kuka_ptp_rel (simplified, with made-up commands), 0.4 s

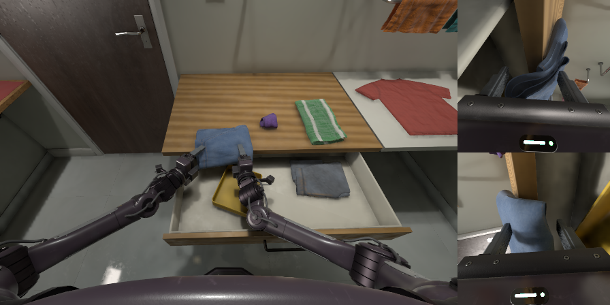R joints 20 22 -68 83 45 -22 -56, 595 -45 766, 96 13 -23, -23 -1 -97, 74. L joints 19 45 -60 92 15 -2 -44, 582 113 770, 83 -50 -25, 22 -13 97, 80. Torso joints 678. Base. Head 0 52. Camera 130 1 1382, 61 0 -79, 0 -100 0

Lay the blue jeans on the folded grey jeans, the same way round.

R: PTP_REL {A1 -0.20, A2 0.98, A3 -0.03, A4 2.90, A5 1.05, A6 -0.84, A7 -1.56}
R: GRIP(68.9)
L: PTP_REL {A1 -2.21, A2 1.71, A3 0.25, A4 2.93, A5 2.98, A6 1.18, A7 -0.64}
L: GRIP(70.4)
SET_base({forward 0.3, left -0.1, turn_left -0.02})
